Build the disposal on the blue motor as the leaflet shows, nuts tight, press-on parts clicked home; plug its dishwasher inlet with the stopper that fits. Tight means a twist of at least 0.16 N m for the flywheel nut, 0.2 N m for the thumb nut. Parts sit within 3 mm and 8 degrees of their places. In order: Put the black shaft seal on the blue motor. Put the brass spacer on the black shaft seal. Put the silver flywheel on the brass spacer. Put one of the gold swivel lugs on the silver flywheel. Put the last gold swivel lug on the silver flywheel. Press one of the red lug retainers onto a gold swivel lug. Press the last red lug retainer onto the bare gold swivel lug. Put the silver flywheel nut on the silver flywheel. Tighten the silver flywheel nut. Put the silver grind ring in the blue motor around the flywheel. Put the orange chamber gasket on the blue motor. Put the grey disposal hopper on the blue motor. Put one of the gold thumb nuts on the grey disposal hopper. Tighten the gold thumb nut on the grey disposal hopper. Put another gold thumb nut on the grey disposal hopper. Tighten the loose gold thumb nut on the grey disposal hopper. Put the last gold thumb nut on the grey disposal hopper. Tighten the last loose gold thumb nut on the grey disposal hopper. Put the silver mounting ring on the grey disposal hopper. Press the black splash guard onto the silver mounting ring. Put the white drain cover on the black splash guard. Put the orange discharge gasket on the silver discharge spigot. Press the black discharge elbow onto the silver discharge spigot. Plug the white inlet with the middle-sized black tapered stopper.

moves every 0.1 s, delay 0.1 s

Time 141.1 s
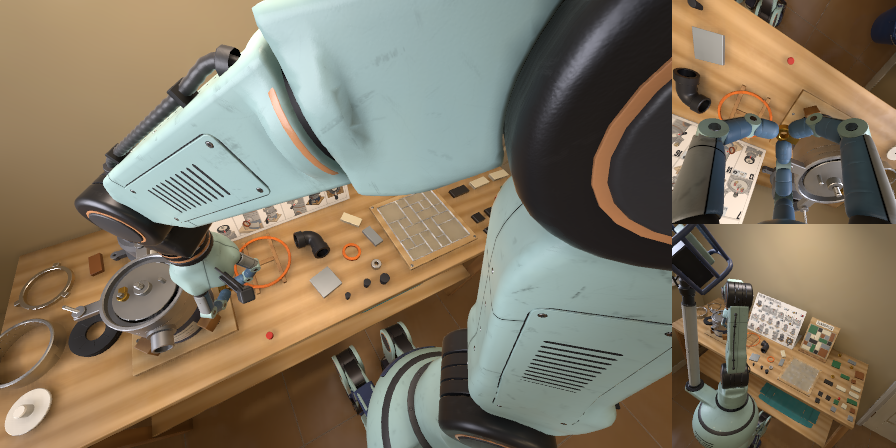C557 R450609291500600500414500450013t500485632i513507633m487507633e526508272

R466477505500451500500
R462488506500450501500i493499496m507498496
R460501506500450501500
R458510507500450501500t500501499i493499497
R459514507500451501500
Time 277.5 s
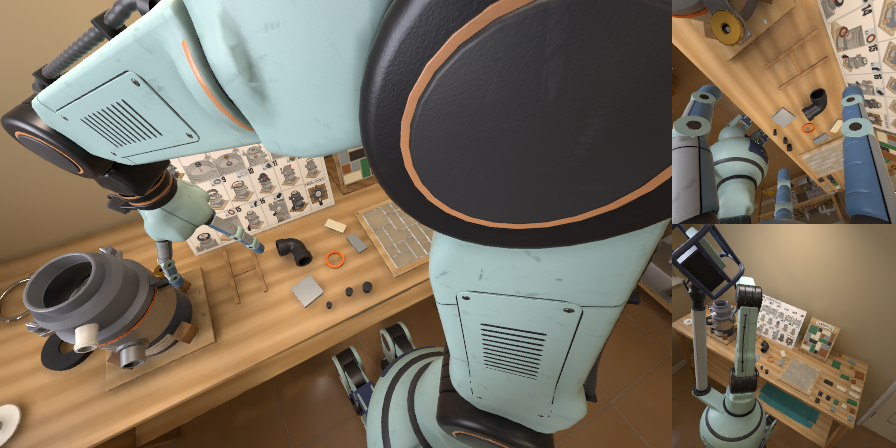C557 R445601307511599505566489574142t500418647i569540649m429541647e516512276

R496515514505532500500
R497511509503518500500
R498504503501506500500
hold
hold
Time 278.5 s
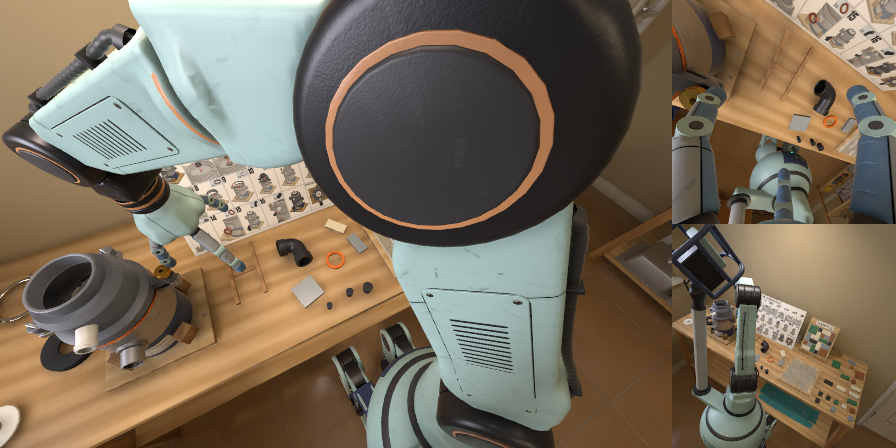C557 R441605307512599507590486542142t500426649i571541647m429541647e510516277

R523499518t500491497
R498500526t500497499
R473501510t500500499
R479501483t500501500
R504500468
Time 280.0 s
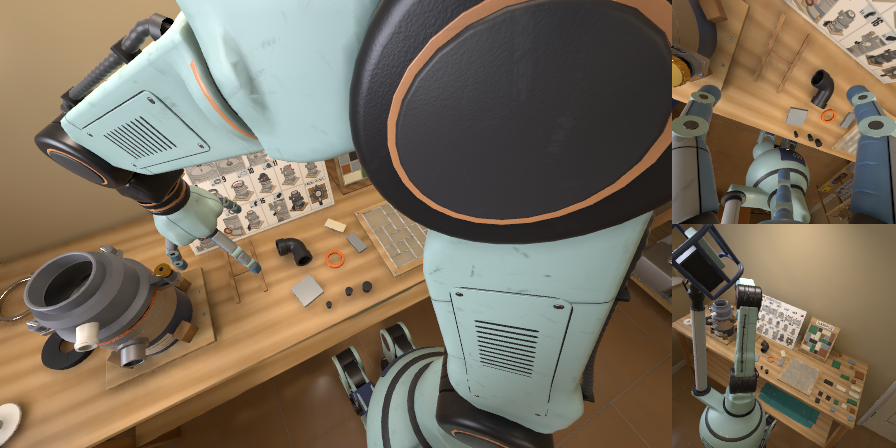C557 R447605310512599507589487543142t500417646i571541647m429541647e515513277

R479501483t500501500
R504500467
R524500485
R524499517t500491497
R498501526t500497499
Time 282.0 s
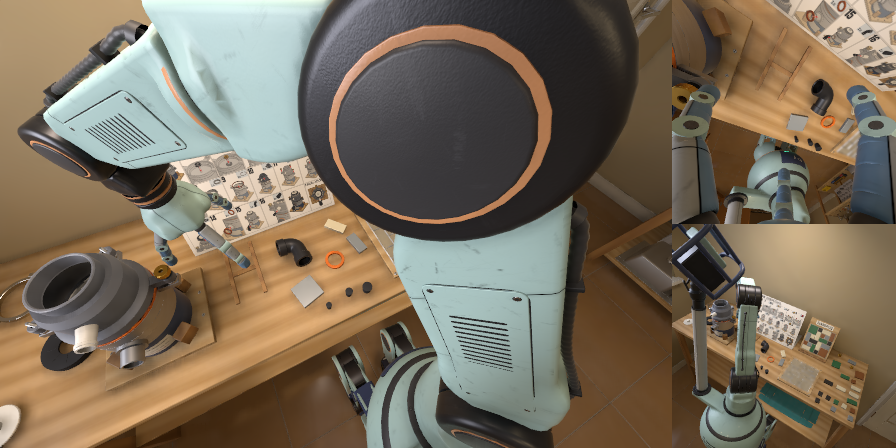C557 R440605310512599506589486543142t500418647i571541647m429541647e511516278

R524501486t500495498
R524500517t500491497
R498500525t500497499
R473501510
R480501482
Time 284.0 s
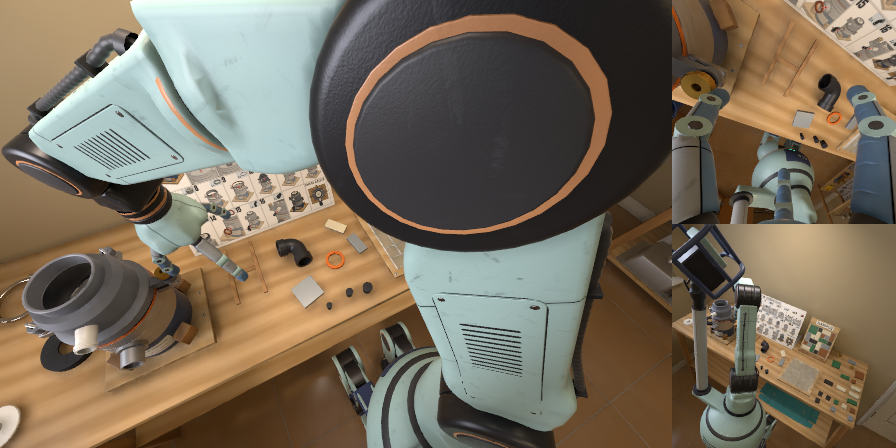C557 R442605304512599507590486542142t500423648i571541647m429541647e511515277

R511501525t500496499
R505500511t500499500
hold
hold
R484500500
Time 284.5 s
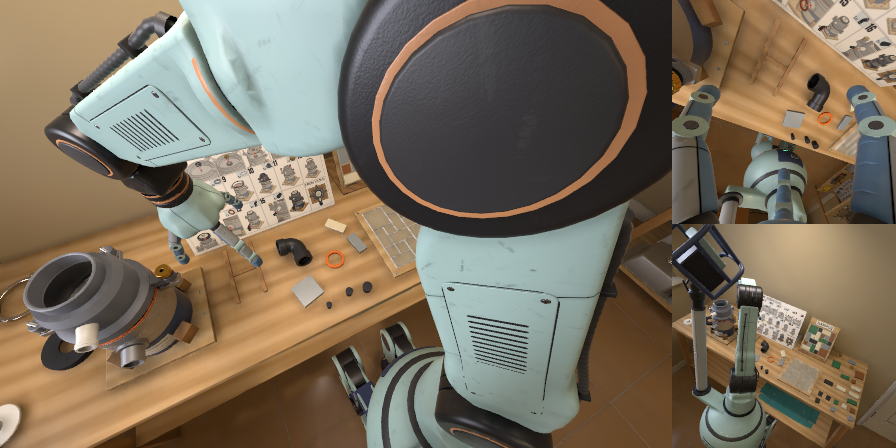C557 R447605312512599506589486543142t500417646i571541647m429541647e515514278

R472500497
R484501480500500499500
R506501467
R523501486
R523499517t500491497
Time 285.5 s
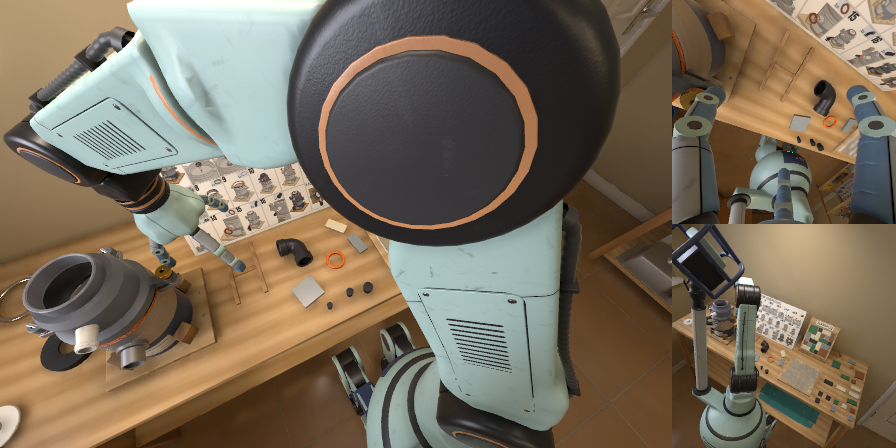C557 R441605307513599507590486541142t500427649i571541647m429541647e510516277

R524500516t500490497
R499501526t500496499
R473501511t500499500
R479501483t500501500
R503500467
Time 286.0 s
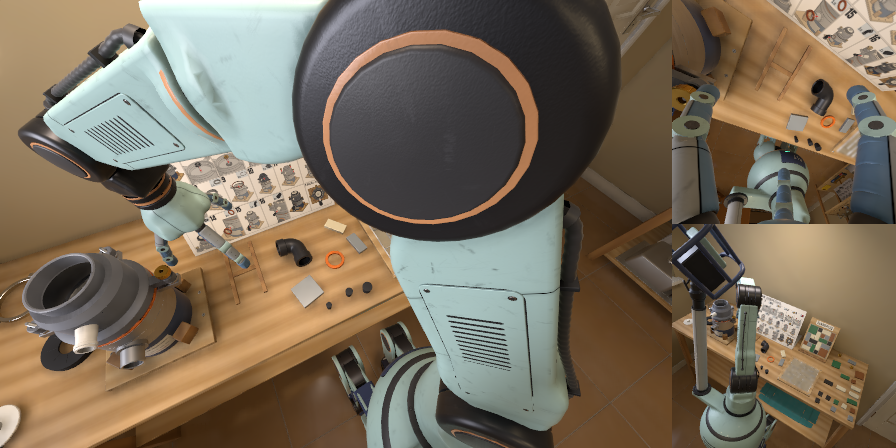C557 R440606310513599506589486543142t500418647i571541647m429541647e510516278

R524500485
R524499517t500490497
R498501525t500497499
R472501511
R480501483
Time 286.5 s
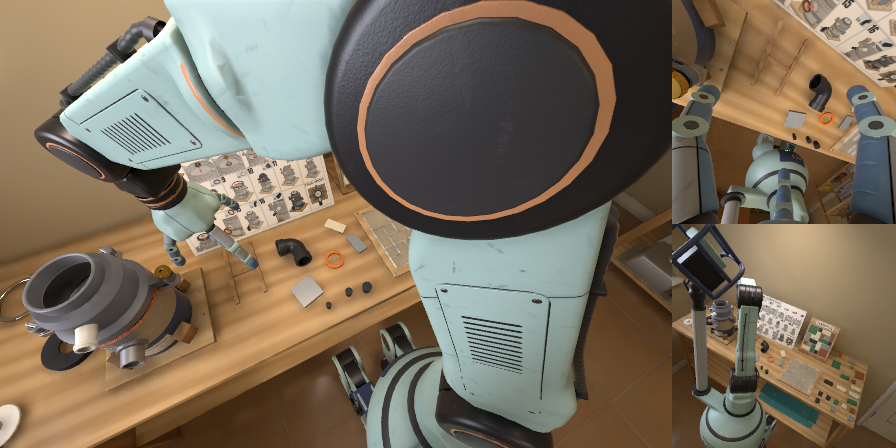C557 R443605311513599506589486543142t500417646i571541647m429541647e513514278

R504500467
R524500485
R524500516t500490497
R498501525t500497499
R472501511
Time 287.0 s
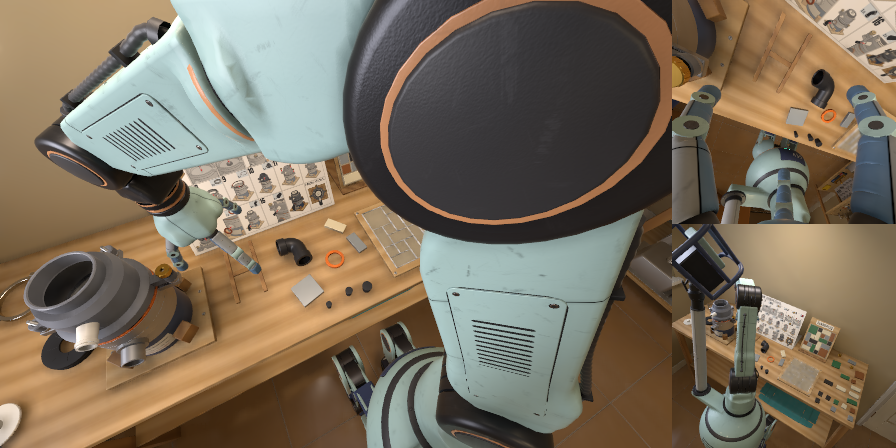C557 R447605310513599506589486543142t500417646i571541647m429541647e515513277

R480501483t500501500
R504500467
R524500486
R524500516t500490497
R498501525t500497499
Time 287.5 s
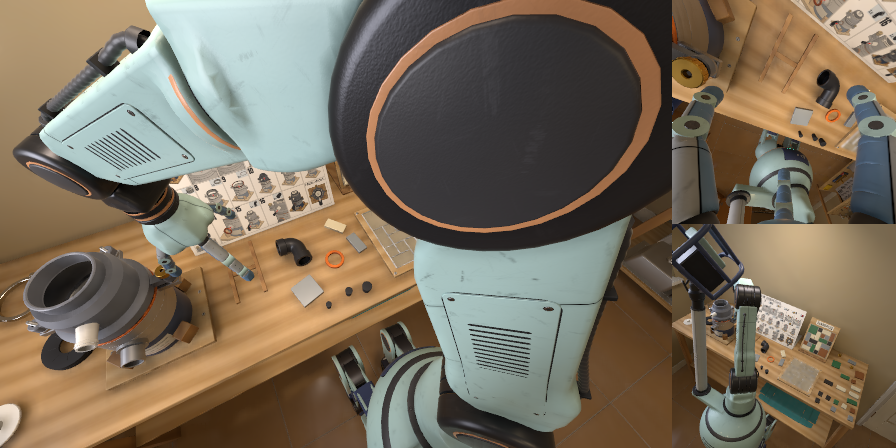C557 R445605307513599507589486542142t500419647i571541647m429541647e513514277

R473501511
R480501482t500501500
R503500467
R523500486
R524499517t500490497
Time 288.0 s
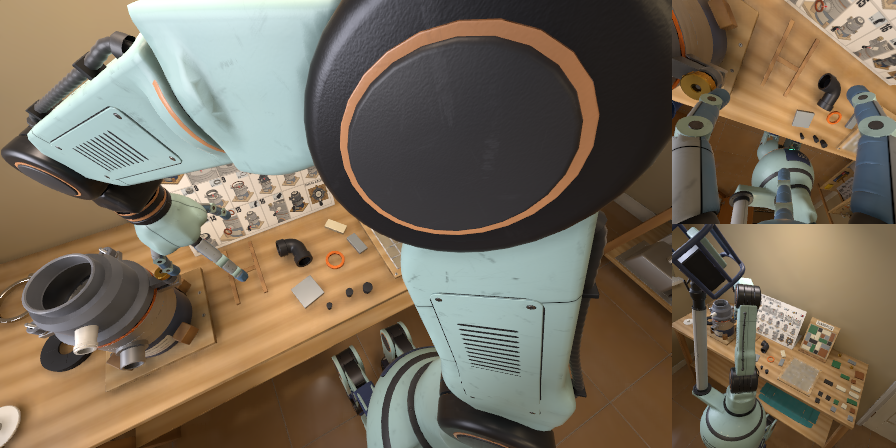C557 R442606304513599507590486542142t500423648i571541647m429541647e511515277

R499501525t500497499
R473501511
R480501483
R504500467
R523500486
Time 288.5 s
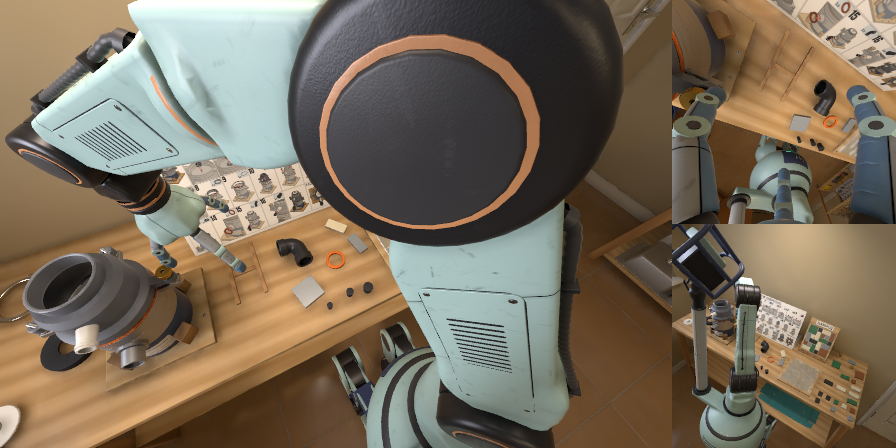C557 R441605307513599506590485542142t500426649i571541647m429541647e510516277

R523500517t500490497
R498501525t500497499
R473501511
R480501483t500501500
R504500467
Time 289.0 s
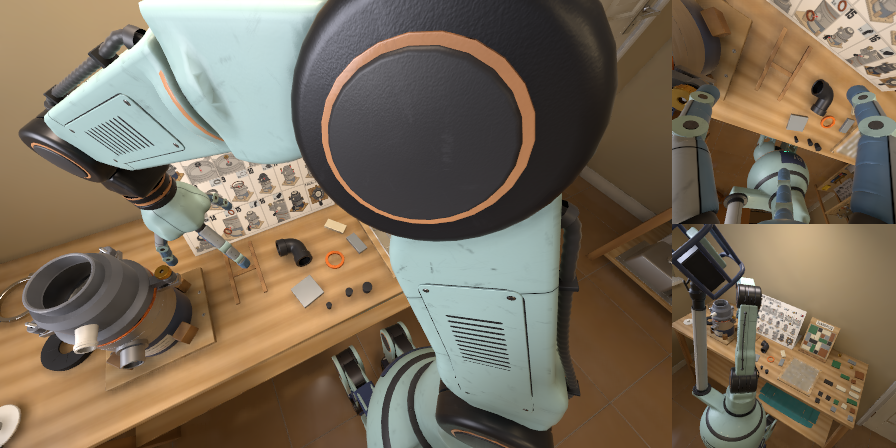C557 R440606310513599506589486543142t500418646i571541647m429541647e510516279

R524500486
R523500517t500490497
R498501525t500497499
R473501510
R480501483t500501501
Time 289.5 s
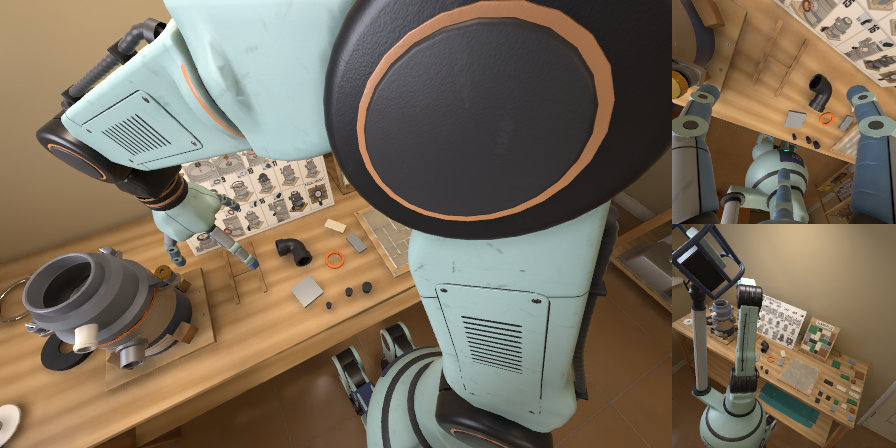C557 R443606311513599506589486543142t500417646i571541647m429541647e513514278

R502500468
R518500487
R517500520t500490496
R507501527t500496498
R496500513t500499499
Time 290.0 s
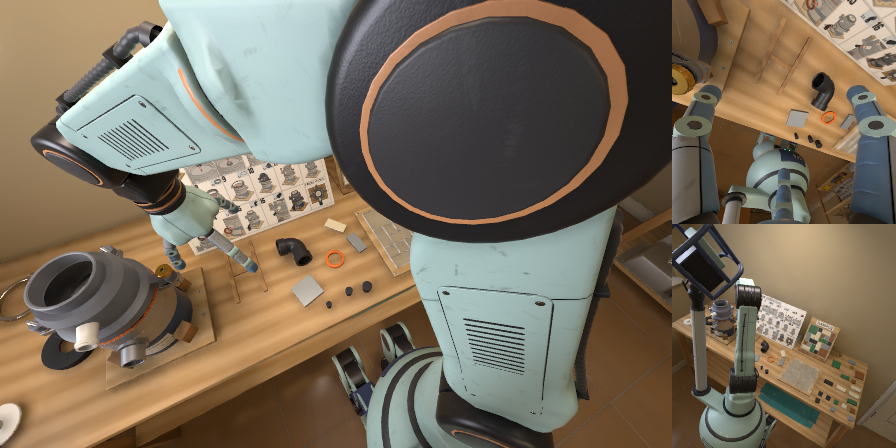C557 R445606311513599506589486543142t500417647i571541647m429541647e513514278

Rt500501500
R498500499
hold
hold
R490500499
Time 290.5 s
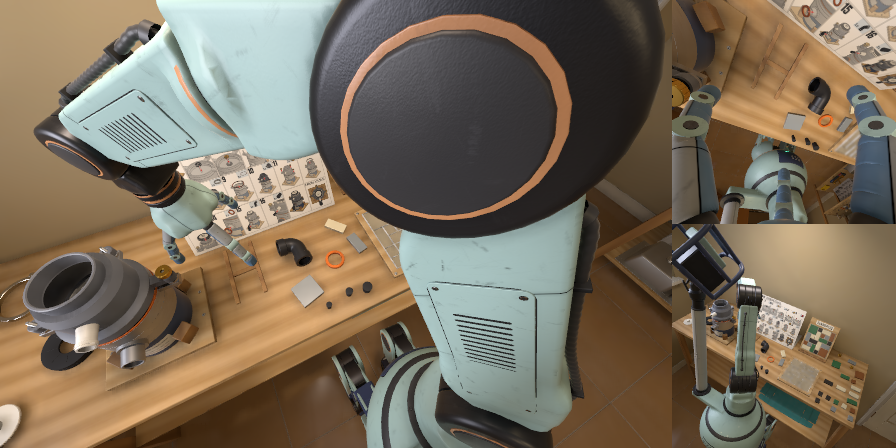C557 R444606312513599506589486543142t500418646i571541647m429541647e512515279

R482500495
R491501479
R509500467
R524500486
R523500517499498501500t500491497
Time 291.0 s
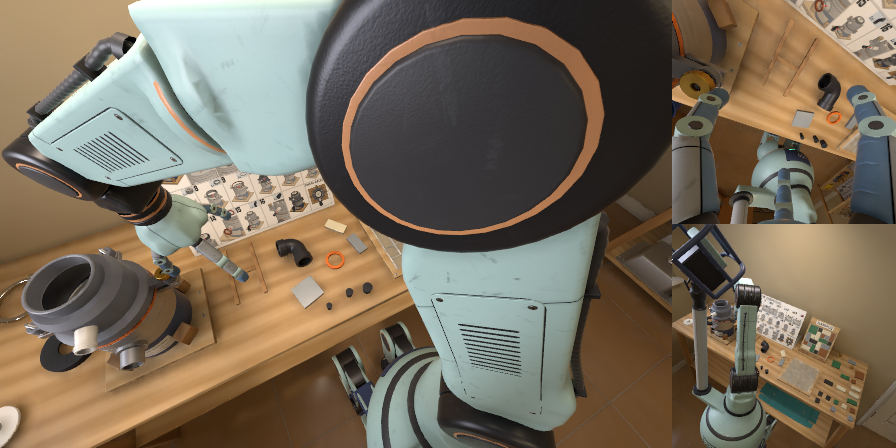C557 R443606304513599507590486542142t500422648i571541647m429541647e511515276

R498501526t500497499
R473501511t500499500
R479501483t500501500
R503500467
R524500486t500495498
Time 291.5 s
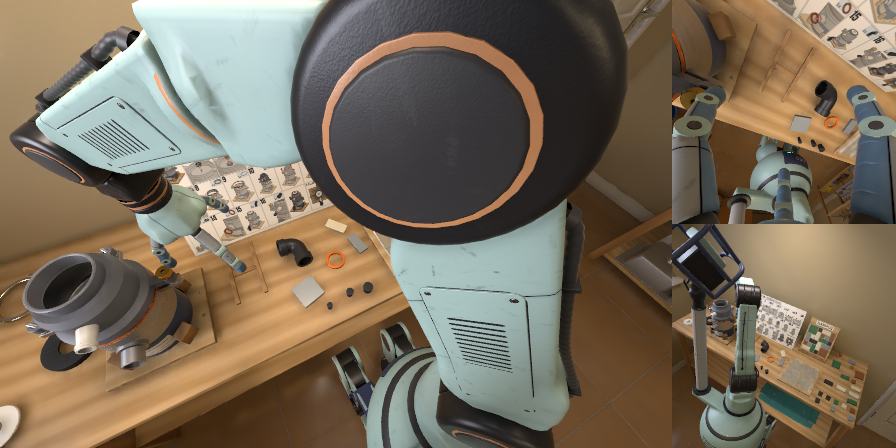C557 R441606307512599506590487542142t500427649i571541647m429541647e510516278

R524500517t500489497
R498501525t500497499
R473501511
R479500483
R503500467
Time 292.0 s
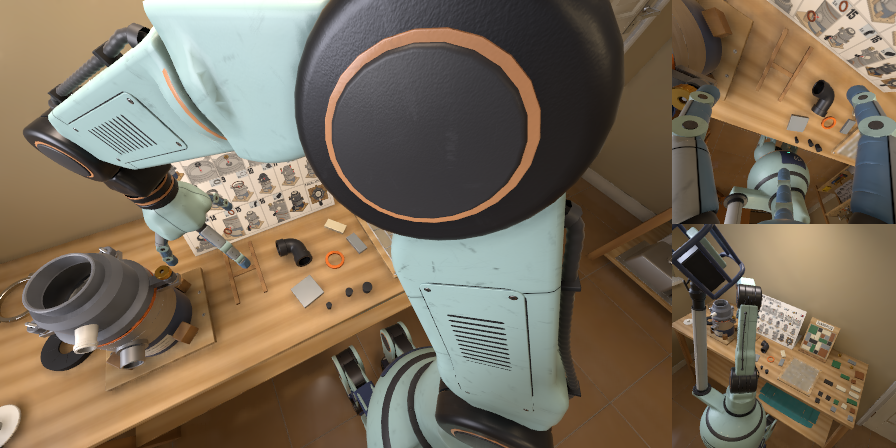C557 R440606310512599506589487543142t500418646i571541647m429541647e511516279

R519500488
R518499519t500490497
R511501526t500497499
hold
Rt500501500
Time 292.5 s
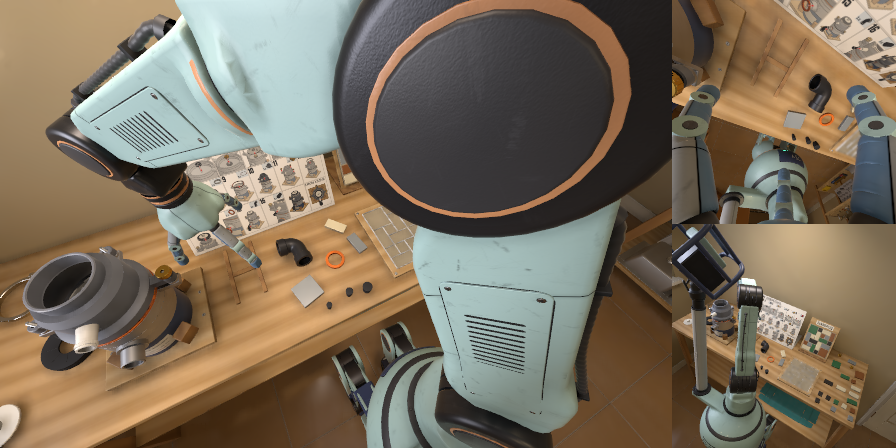C557 R446606312512599505589487543142t500417646i571541647m429541647e514514278

hold
R500500501
R498500504501500499500
R494500505
R484500502
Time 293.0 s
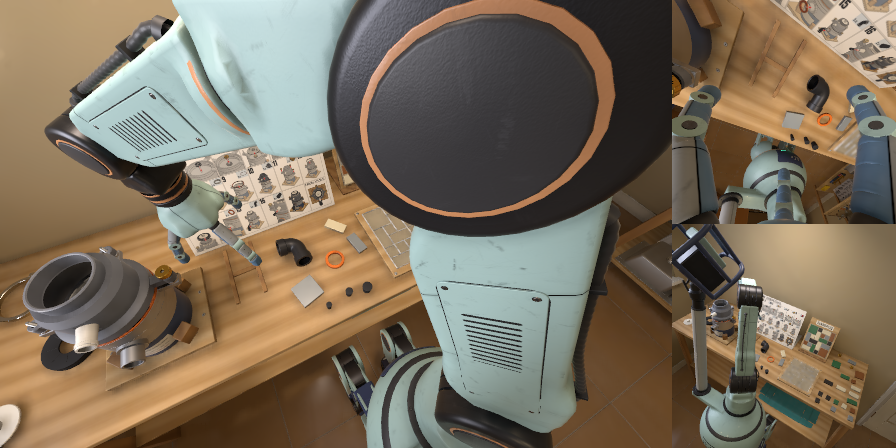C557 R446606313513599507589486543142t500418646i571541647m429541647e513514278

R478501498
R484501493
R496500489
R503499486500500500500
R505500485
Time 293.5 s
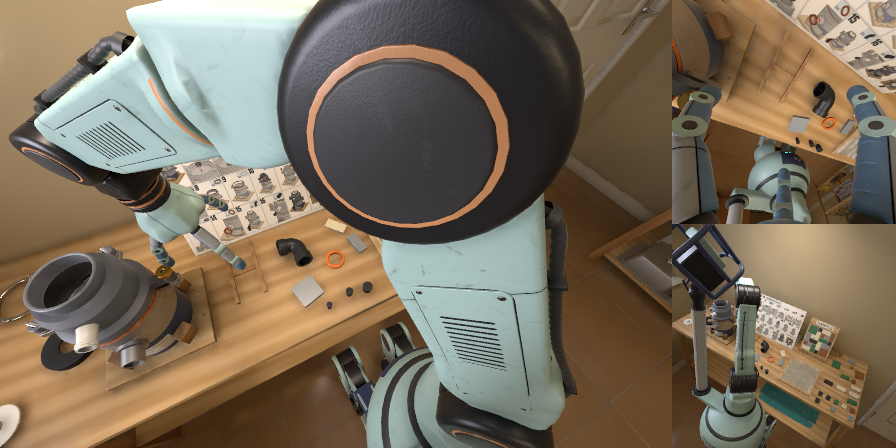C557 R439606310513599507589485543142t500420647i571541647m429541647e508517279

R505500483t500498500
R506500481
R506501483t500495499
R505501485
Rt500492497
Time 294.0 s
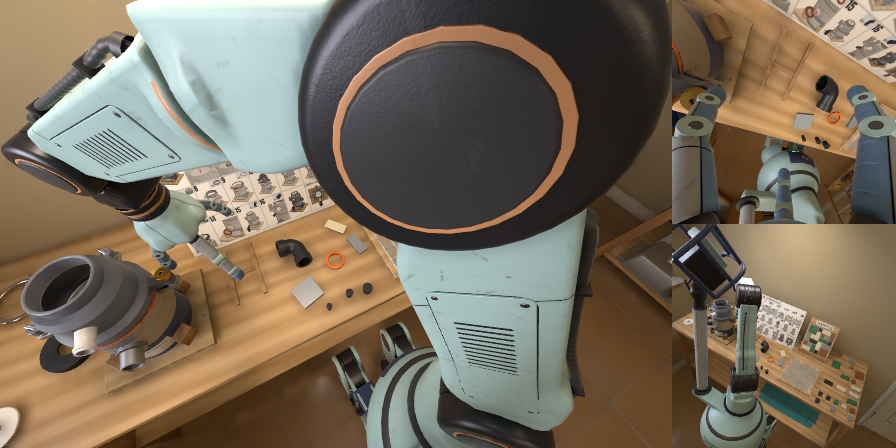C557 R440606307512599508593486535142t500422649i571541647m429541647e511515276

Rt500492497
R503501488t500491496
R505501496t500490496
R508501505t500490496
R513500508t500492496
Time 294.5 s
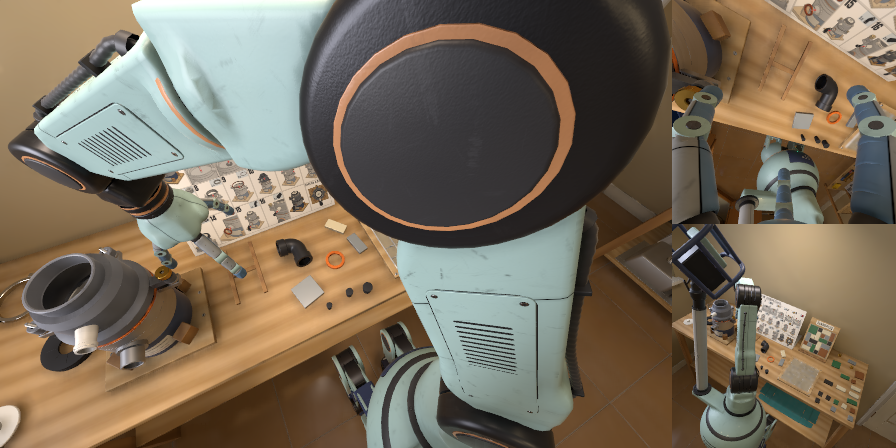C557 R442606308513599507592485536142t500418647i571541647m429541647e511515277

R516499508
R512499506t500503501
R504500503t500505503
Rt500505503
Rt500503501
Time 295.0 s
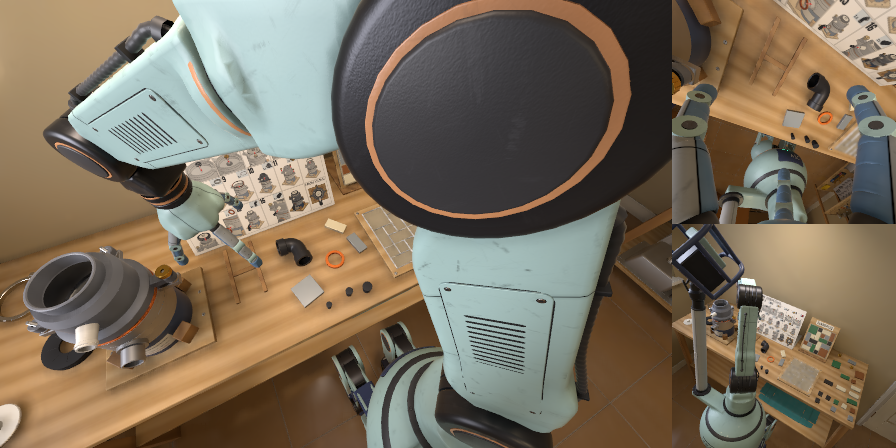C557 R446606312513599507589485543142t500416646i571541647m429541647e514514278

R503501503500501500500t500507500i495497500m505497500
R520503518500507502500t500513500i490494500m511494500
R537505534500514504500t500512500m510494500
R547505543500517505500t500510500i491495499m509495499
R548505544500518505500t500506500i493496500m503498500
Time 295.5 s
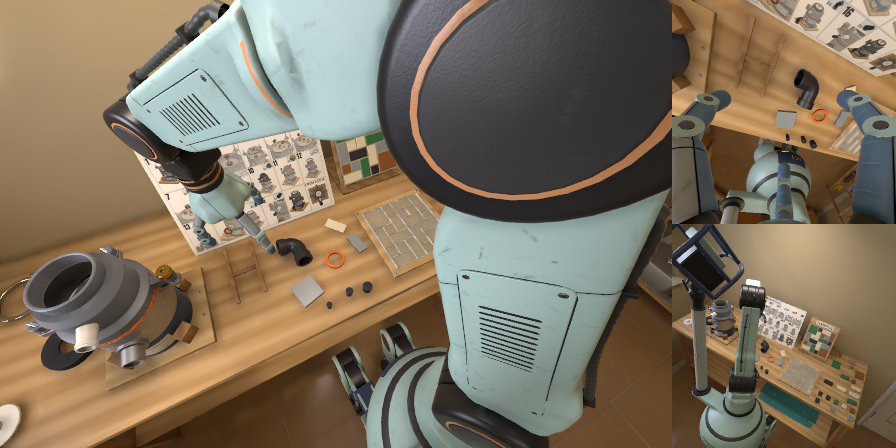C557 R457607321510599505595489530125t500430647i561535647m439535647e519512279

R547506543499518505500t500505500i497498500m504498500
R546506542499517505500t500500501m502499500
R547506543499517504500t500502501i489493501m513492501
R544506539499516503500t500500499i498499500m502499500
R527504524500510502500t500501499i499499500m502499500
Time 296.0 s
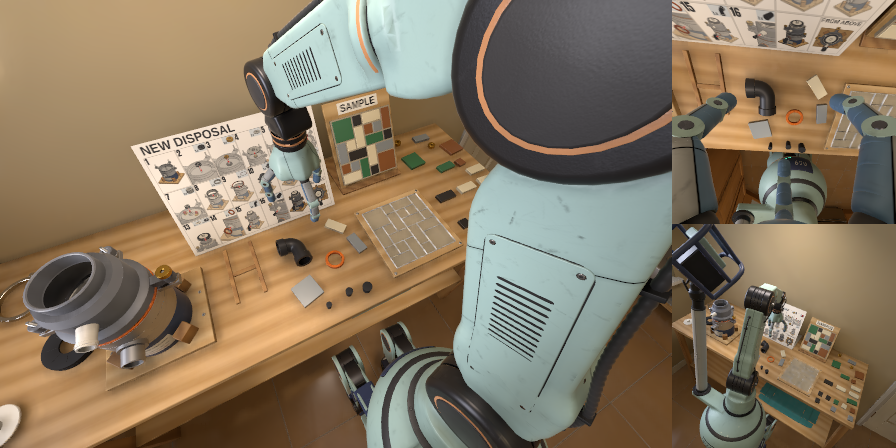C557 R482611344501600500600499498108t500435648i552530647m448530647e528511282

R510501508t500513500i487492500m513493500
Rt500502500i502501499m497501499
hold
Rm491505499
B500499500
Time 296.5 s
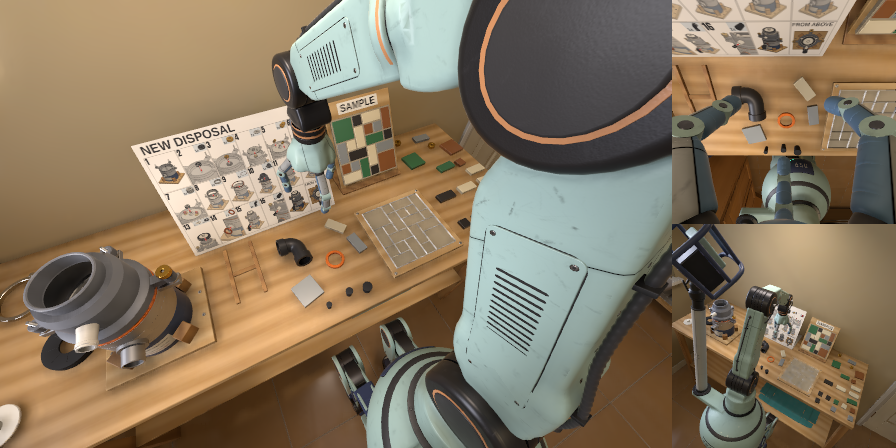C557 R487611348500600500600500492105t500439647i552530647m448530647e530511283

Rt500499500 B500496500
B500491500
B500485500
R501500501 B500481500
B500477501
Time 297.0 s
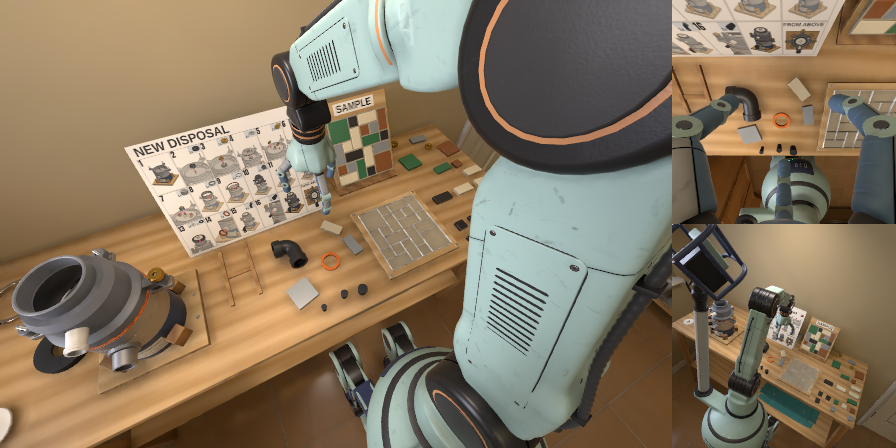C557 R487611348500600500600500492109t500437647i554531646m446531646e529511283

B500473501
B500469500
B500467500
B500466501
B501464501
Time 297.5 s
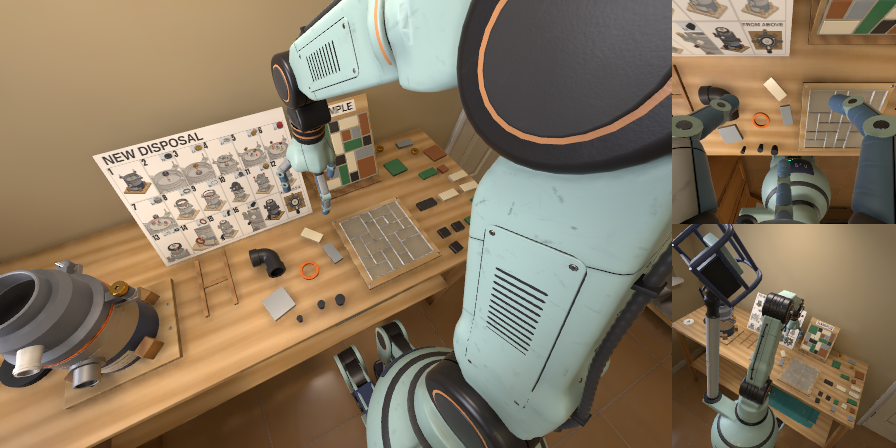C557 R486611348500600500600500492109t500437647i554531646m446531646e528511283

B501462500
B500463500
B500463500
B500465501
B500466501
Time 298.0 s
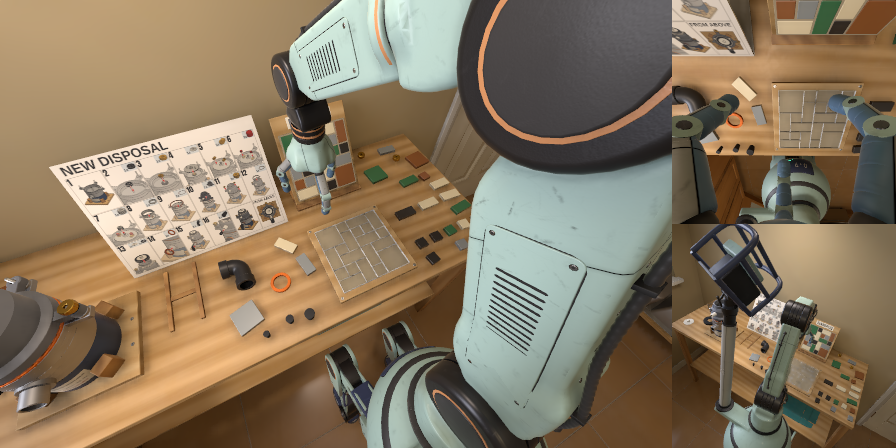C557 R486611348500600500600500492109t500437647i554531646m446531646e528511283

B500468501
B500471500
B500475500
B500479500
B500483500
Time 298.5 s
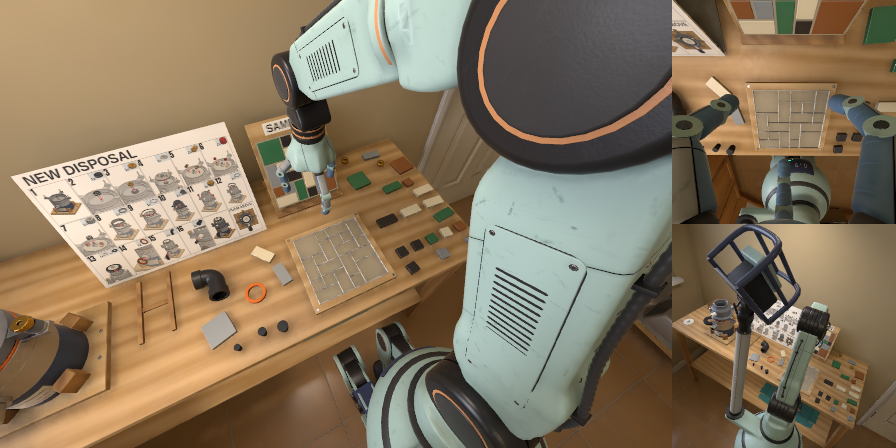C557 R486611348500600500600500492109t500437647i554531646m446531646e530511283

B500487500
B500493500
hold
hold
hold
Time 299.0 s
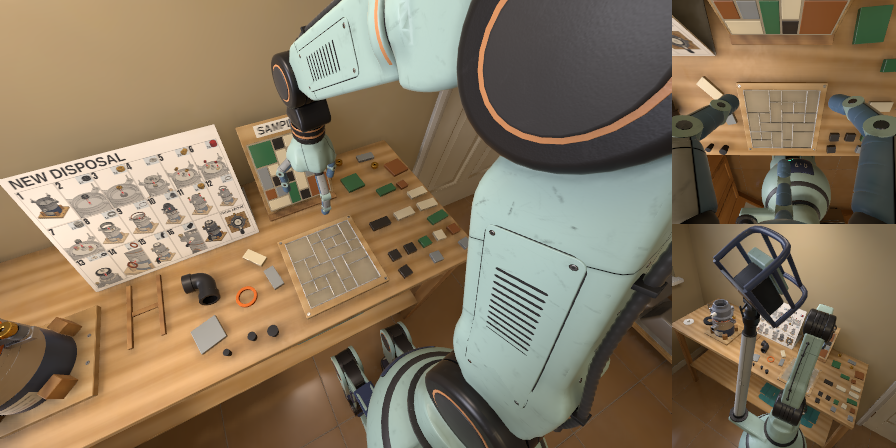C557 R486611348500600500600500492109t500437647i554531646m446531646e530511283

hold
R505501500
R526504499
R549508499
R559510504
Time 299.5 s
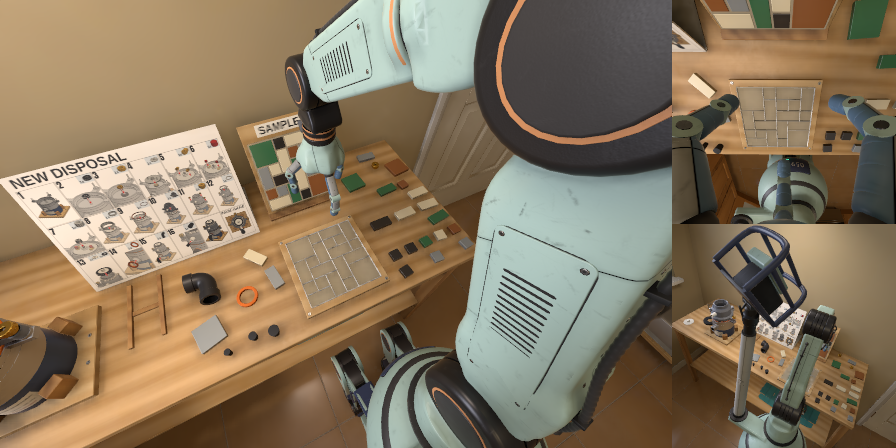C557 R494613348500600500600500492109t500437647i554531646m446531646e532510282

R558512511
R549512527
R539512542
R531511553
R524511557
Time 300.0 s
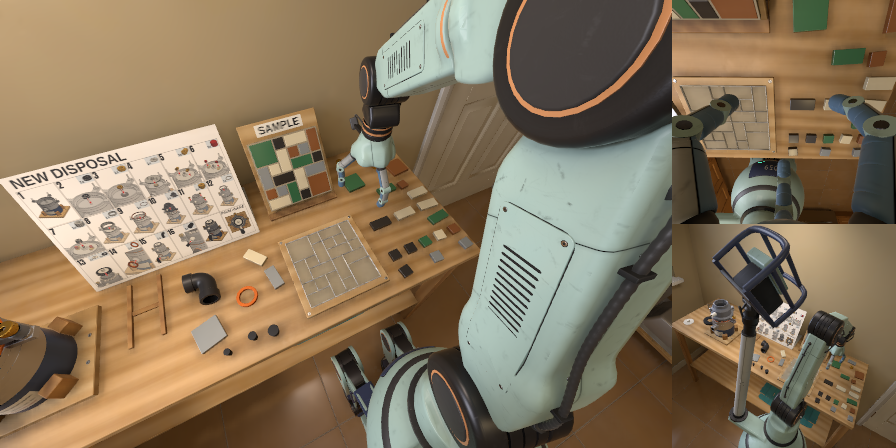C557 R520619361499600499600501492109t500437647i554531646m446531646e536511287

R519515556
R516521555
R515527554
R515531553
R514532552
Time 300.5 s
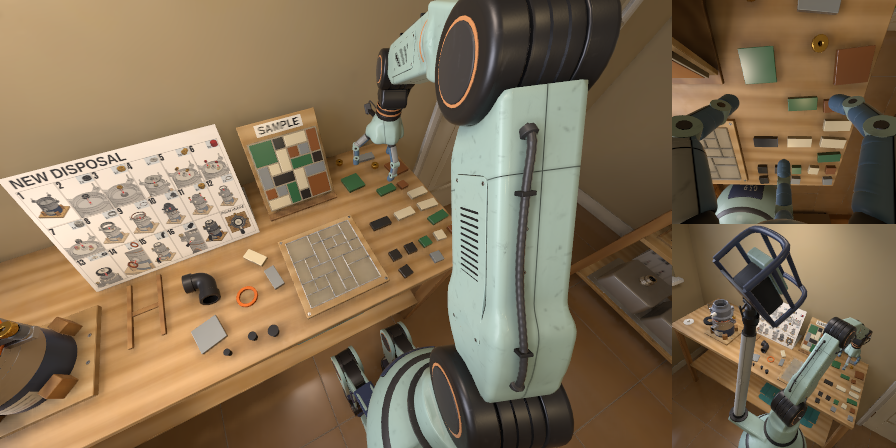C557 R530629390500600498600500492109t500437647i554531646m446531646e537526312

R513531552
R506527545
R498521536
R495511521
R497504507
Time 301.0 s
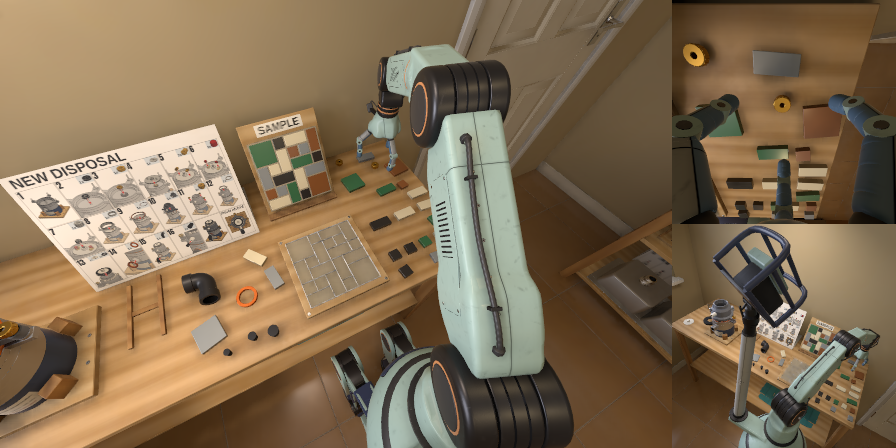C557 R533643414500600499600500492109t500437647i554531646m446531646e539550332

hold
hold
hold
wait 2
R499499501
hold
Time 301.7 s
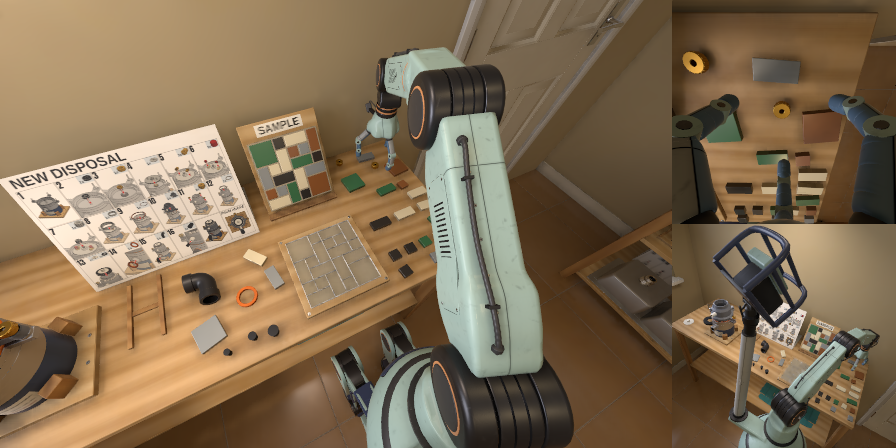C557 R533643414500600500600500492109t500437647i554531646m446531646e538552333

hold
hold
R500503500500490500500t500513500i489494500m511494500
R499506499501480500500
R499507499501477500500i489494500m511494500
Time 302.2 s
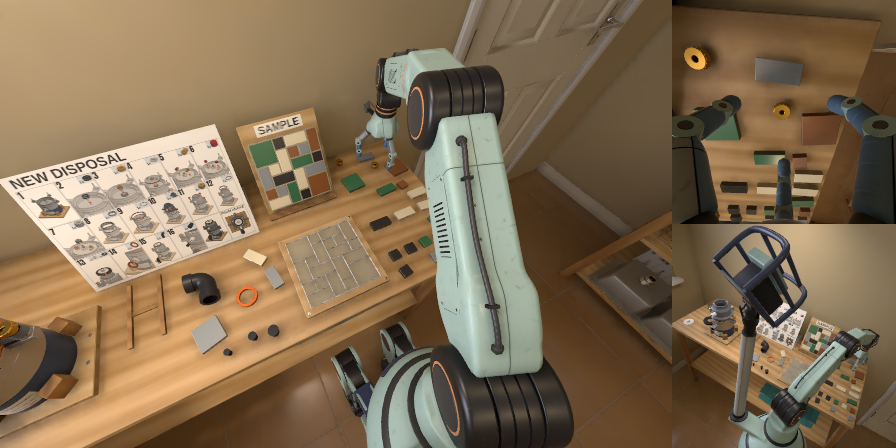C557 R533644415500600500600500502098t500443647i550529646m450529647e538552333

R499506500500477500500t500504500i489494500m510494500
R499507500500476500500t500502500i489494500m510494500
R499508500500477500500t500503500i490494500m510494500
R499511499500481499500t500509500i490494500m510494500
R499514500500486499500t500512500i490494500m510494500
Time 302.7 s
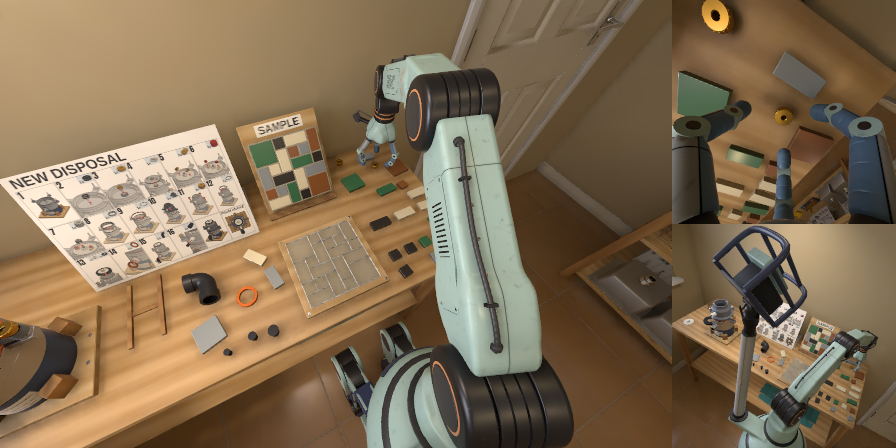C557 R532648414500600500590500544069t500452647i534520647m465520647e538553334

R500516500500492500500t500512500i490494500m510494500
R500515500t500513500i496498500m504497500
R500509500t500511500i496498500m504498500
Rt500508498i491495497m509495497
R500500500t500504500i498499500m502499500
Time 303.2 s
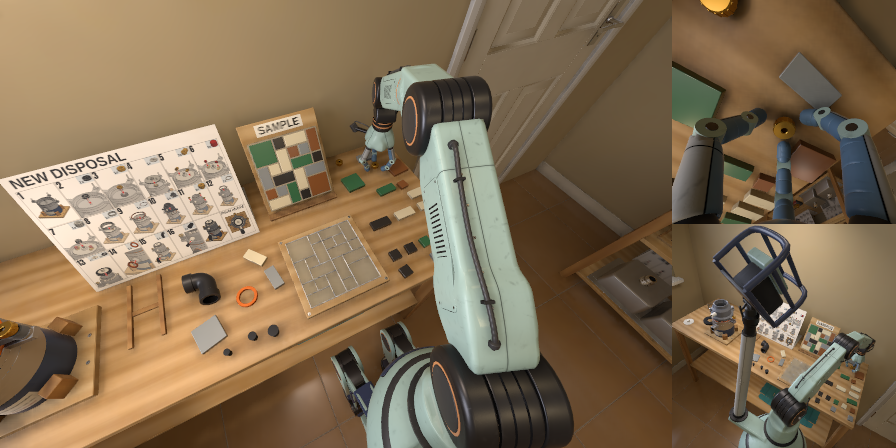C557 R532654414500600500585500553042t500471647i524514647m475514647e538557335

Rt500508498i491495497m509495497
Rt500500501i503502501m497502501
hold
Rt500503501i499499502m501499502
Ri498499501m502499501
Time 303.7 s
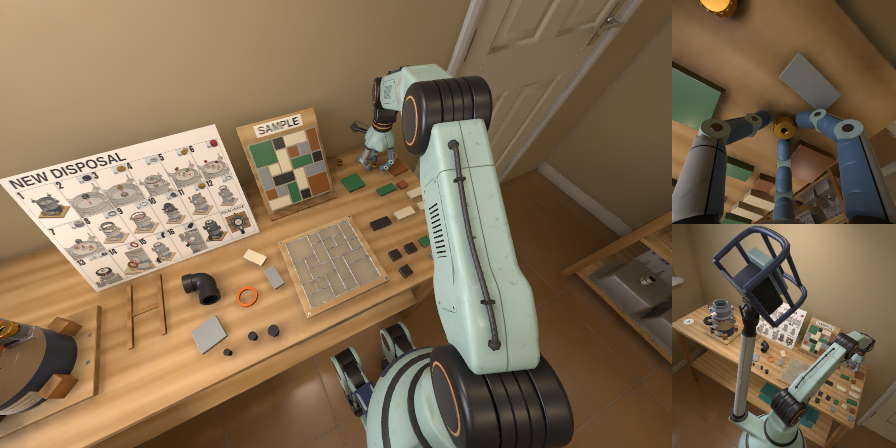C557 R532654414500600500585500552035t500474647i521513646m478513646e538557335

hold
Rt500506500i496497500m505497500
Rt500505500i496497500
Rt500505500i496497500m505497500
Rt500501500i499500500m502499500
